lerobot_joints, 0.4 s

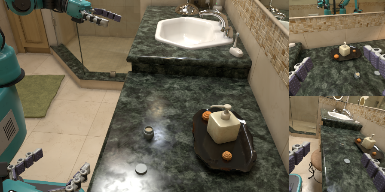R joints 39 47 167 79 113 84, 436 -210 969, 26 95 -18, 97 -26 2, 116. L joints 39 -11 141 71 51 113, 459 278 1123, 95 -18 -25, -14 -97 18, 116. Torso joints 149. Camera 660 -573 1409, -9 82 -57, 99 11 0
{"right_j1.pos": 38.8, "right_j2.pos": 47.5, "right_j3.pos": 166.7, "right_j4.pos": 78.6, "right_j5.pos": 113.4, "right_j6.pos": 83.9, "right_grip.pos": 100, "left_j1.pos": 38.6, "left_j2.pos": -11.4, "left_j3.pos": 141.1, "left_j4.pos": 71.3, "left_j5.pos": 51.0, "left_j6.pos": 112.8, "left_grip.pos": 100, "t1.pos": 148.6}

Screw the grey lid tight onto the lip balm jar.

{"right_j1.pos": 37.3, "right_j2.pos": 46.6, "right_j3.pos": 164.4, "right_j4.pos": 77.0, "right_j5.pos": 112.2, "right_j6.pos": 83.5, "right_grip.pos": 72, "left_j1.pos": 36.5, "left_j2.pos": -11.9, "left_j3.pos": 139.7, "left_j4.pos": 68.6, "left_j5.pos": 49.8, "left_j6.pos": 114.5, "left_grip.pos": 66, "t1.pos": 148.6}
